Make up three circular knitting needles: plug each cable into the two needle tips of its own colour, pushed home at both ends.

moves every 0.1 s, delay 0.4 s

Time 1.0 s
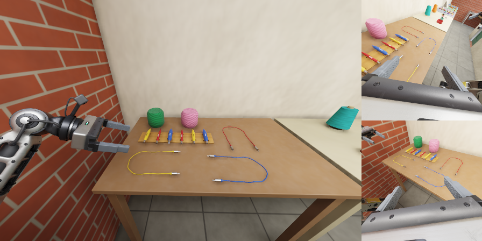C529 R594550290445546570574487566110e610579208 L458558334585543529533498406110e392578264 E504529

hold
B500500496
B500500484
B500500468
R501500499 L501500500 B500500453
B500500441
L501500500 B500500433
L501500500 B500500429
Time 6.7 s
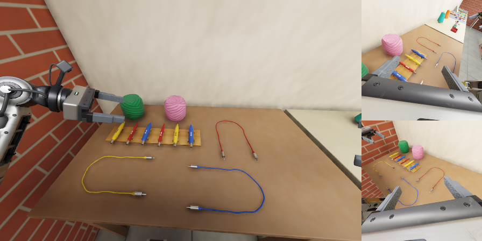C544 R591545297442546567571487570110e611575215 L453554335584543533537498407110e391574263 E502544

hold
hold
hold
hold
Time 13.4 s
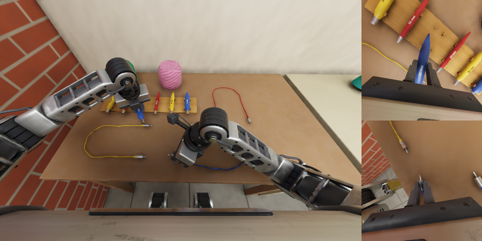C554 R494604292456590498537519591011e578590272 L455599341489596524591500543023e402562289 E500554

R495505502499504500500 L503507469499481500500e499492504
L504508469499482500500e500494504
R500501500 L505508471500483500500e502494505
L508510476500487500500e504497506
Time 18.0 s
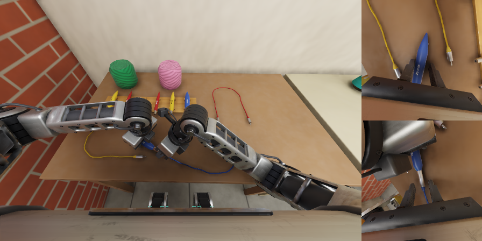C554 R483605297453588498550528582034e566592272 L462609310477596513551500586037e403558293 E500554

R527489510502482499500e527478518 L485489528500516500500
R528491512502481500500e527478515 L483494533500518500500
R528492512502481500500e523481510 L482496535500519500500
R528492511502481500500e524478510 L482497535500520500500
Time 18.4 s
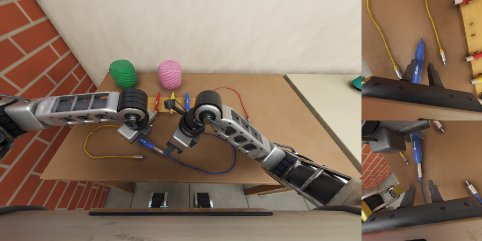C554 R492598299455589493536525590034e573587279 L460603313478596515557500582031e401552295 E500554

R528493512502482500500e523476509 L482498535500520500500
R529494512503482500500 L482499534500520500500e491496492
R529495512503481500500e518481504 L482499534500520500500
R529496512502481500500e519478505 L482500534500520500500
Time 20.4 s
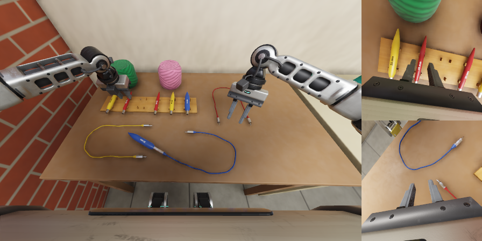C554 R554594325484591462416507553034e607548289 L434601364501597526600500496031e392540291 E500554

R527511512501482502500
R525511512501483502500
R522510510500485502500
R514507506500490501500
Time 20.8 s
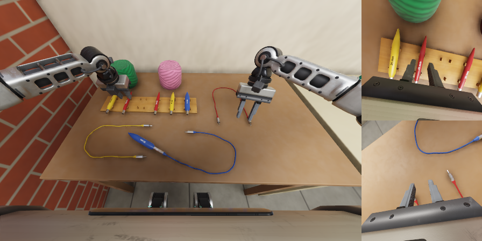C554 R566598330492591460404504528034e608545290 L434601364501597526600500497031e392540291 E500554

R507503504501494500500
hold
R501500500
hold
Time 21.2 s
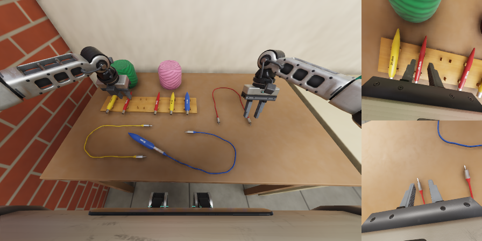C554 R576602335498591459400501505034e606545291 L434601364501597526600500497031e392540291 E500554

hold
hold
R501504501499500500488 L499504501500500500496
R502509501 L499509501
R502515501500500501500 L499515501
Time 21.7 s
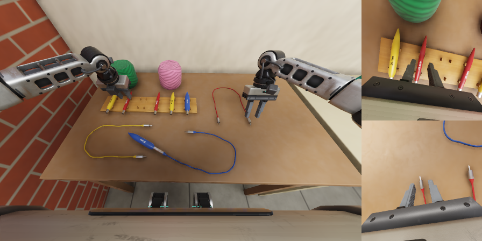C554 R577603335500592460400501502034e606545291 L434601364501597526600500497031e392540291 E500554

R502518500 L499517501
R502514500 L499514500
R500508500 L499508500500499500500
hold
R500501500
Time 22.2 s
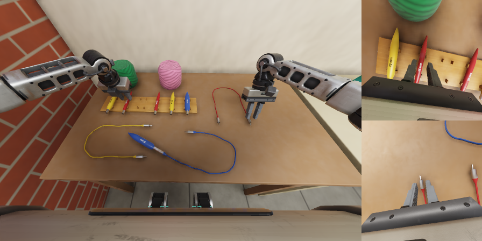C554 R578606335499591459400500502022e606546292 L434604364501597526600500497027e393542291 E500554

R500500500500500500478 L501500500500500500473
hold
L500500500
hold
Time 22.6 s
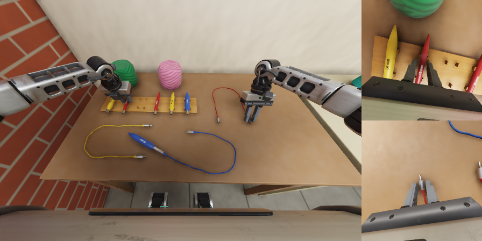C554 R578610335499591460400500502022e605548291 L433608364501597526600500497027e394543291 E500554

hold
hold
hold
hold
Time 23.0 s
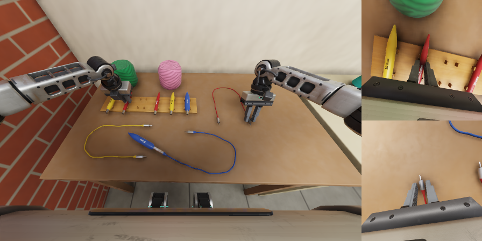C554 R579610335499591460400500502022e605548291 L434608364501597526600500497013e394543291 E500554

hold
R500498500
R500495500500501500500 L500498500
R497490498500504499500 L500495500
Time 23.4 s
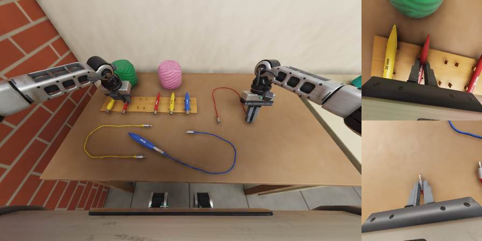C554 R578610335499591460400500502011e605548291 L434608364501597526600500497013e394543291 E500554

R493487495500508499500 L500491500
R488488491499513499500 L500487499
R485490488499517498500 L501483499
R482491487499518497500 L502483498500499500500
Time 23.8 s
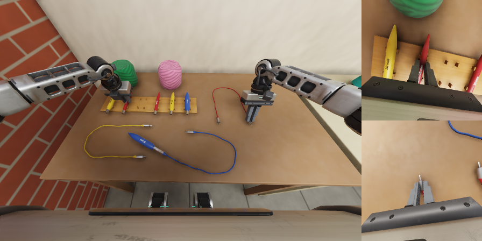C554 R578609335499591460400500502010e605547291 L434608364501597526600500497013e394543291 E500554

R482492487499518498500 L505485495500497500500
R482493487499519498500 L511489491500494500500
R482493487499519498500 L517493486500492500500
R482494487498519498500 L521497482500490500500
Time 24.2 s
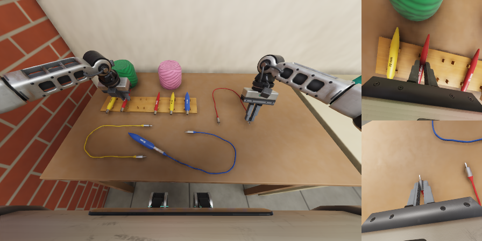C554 R574604332494591460402502520010e608546289 L434603364501597526600500497013e393541291 E500554

R481495487498519498500 L523500479500488500500
R481495487498519498500 L525502478499487500500
R481496487499519498500 L525502478499487500500
R482497486498519498500 L525502478500487500500
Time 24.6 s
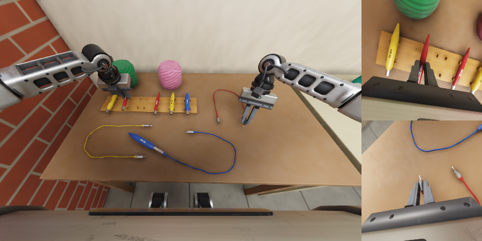C554 R566601326487591462411506546011e611547286 L438598360499597526600500505013e392540291 E500554

R481497486498519499500 L525502478500487500500
R481498487498519499500 L525502478500487500500
R481499487498519499500 L524502478499487500500
R481500487498519499500 L524503478499487500500
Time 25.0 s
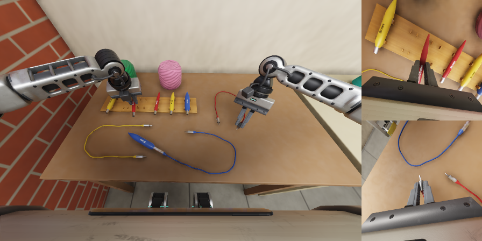C554 R558599321479591465428510568011e613547283 L448598351494597525597500523013e395542293 E500554

R481501487497519499500 L525503478500487500500
R482501487497519499500 L525504477500487500500
R482501488498519499500 L525504477500488500500
R481503487498519500500 L525504478500488500500e522508510
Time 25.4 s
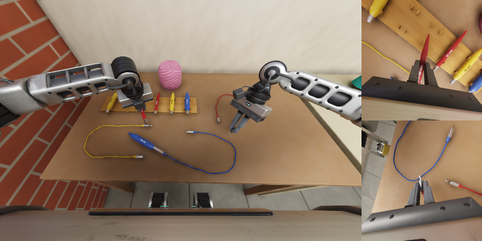C554 R550598315471591469450513585011e615547280 L459599342489597524591500542013e400545297 E500554

R481504487497519500500 L525504478500487500500e524506511
R482504488497519500500 L525505478499487500500e524500512
R482504488497519500500 L525505478499487500500e525499511
R482505488497519500500 L525505478500487500500e526497511
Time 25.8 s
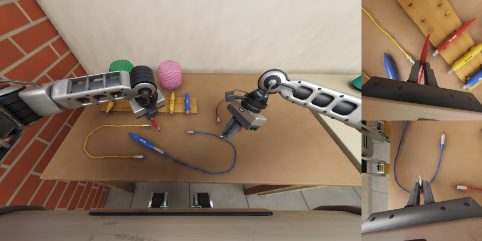C554 R542599310465590475476517596011e617548277 L470601332485597521581500558013e409549301 E500554

R482506488498518500500 L524506478500487500500e526499509
R483507488498518501500 L523506479500488500500
R483507488497519501500 L522506481500490500500
R483508489497519501500 L519507485500493499500
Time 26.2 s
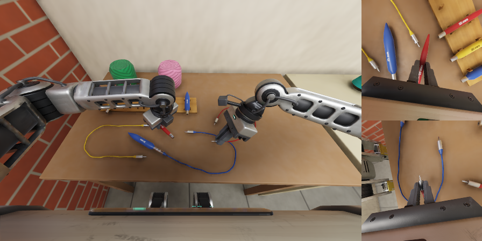C554 R534600304459589482503521598011e617550275 L480602323481597517569501572013e419550306 E500554

R484508490498518501500 L515507489500495499500
R487508491498514501500 L511506492
R491508494499510500500e497506501 L508505495
R496505497499506500500 L504503498
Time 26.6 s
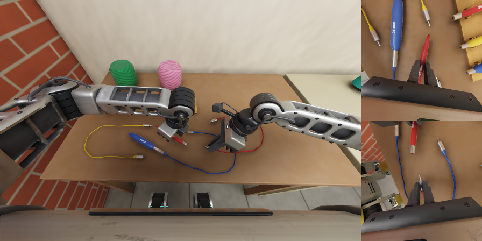C554 R526603299454589491529525592011e617553274 L490605314478596514555500583013e430552308 E500554

R498502499 L502501498
R500501500 L501500499
hold
hold
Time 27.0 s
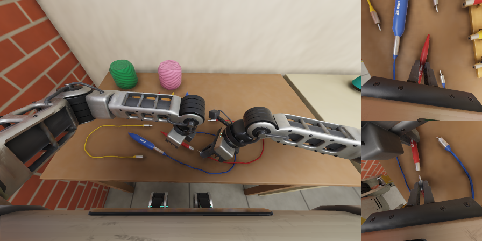C554 R520607295452588499548527583011e615557273 L495608310478597513552500586013e436555308 E500554

hold
R499501501
R498501502
R497501502
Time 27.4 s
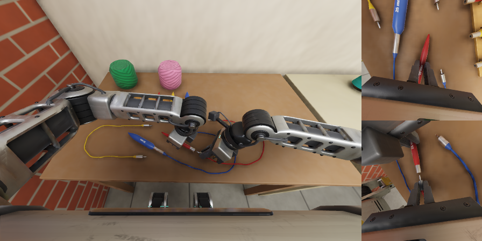C554 R520607295452588499550528582011e615557273 L496608310478597513552500586013e436555308 E500554

R496500503
R494500504 L501500499
R493500504501500501500 L502500499
R491499505 L504500497499500499500
R490499506502500502500 L506500496498500498500
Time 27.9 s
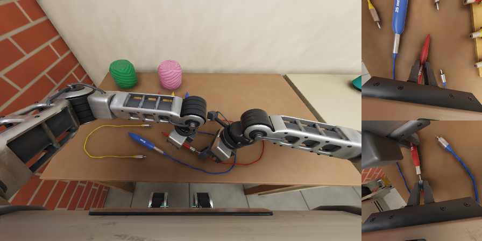C554 R519608296452588499550528582011e614558274 L496608310478597513552500586013e436555308 E500554

R490499507 L507500496498500497500
R489498507502500503500 L509500495498501496500
R489497506502501504500 L511500494
R489497506 L511500493498501495500
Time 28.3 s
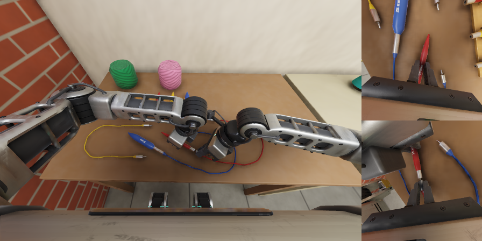C554 R517608297453588499550528582011e612559276 L496608310477596513551500586013e437555308 E500554

L510500493
R492497505 L510499494
R494497503502500503500 L508499495499501497500
R497498502502500502500 L505498497499501498500
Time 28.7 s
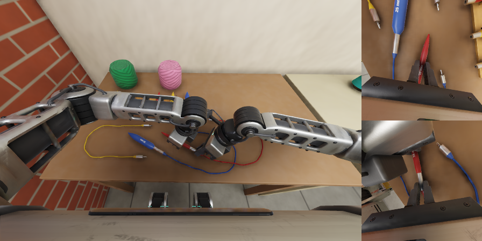C554 R516608298453588499550528582011e611560277 L496608310477596513551501586013e437555308 E500554

R498498500501501501500 L502498498499501499500
R500499499 L500498500500501500500
R501500499500500500500 L499499500500500500500
hold
hold
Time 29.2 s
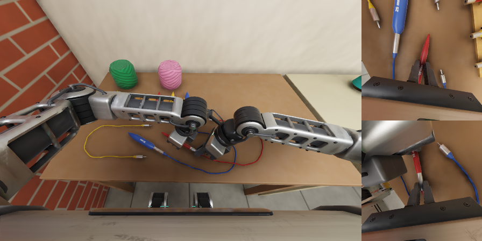C554 R516608298453588499550527582011e611560277 L496608310477596513551500586013e437555308 E500554

R502501500500500500511 L499504501
R502500499 L499507501
R502497499
R503494498500500500512 L500502500500500500513
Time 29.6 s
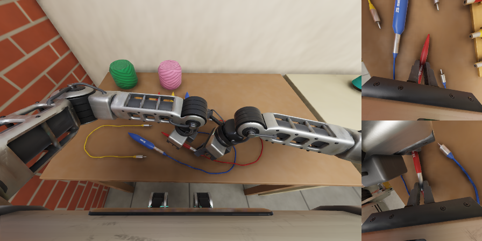C554 R516608298453588499550527582011e611560277 L496608310477596513552500586013e437555308 E500554

R510488497
R520483496500498499500 L500500500
R532484499502496499500 L500497500
R542489502503494499500 L500493501500501500515
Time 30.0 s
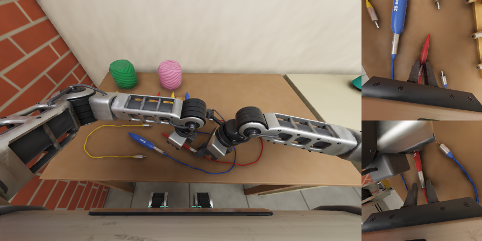C554 R517607297453588500550527582033e612559276 L496610310477596513551500586013e436555308 E500554

R549494505504492498500 L500486506500504500500
R552497507504491498500 L499482512500507500500e497478508
R550498510504491498500 L498484521500512500500e495471509
R545499514504491498500 L499489529500516500500e494477506
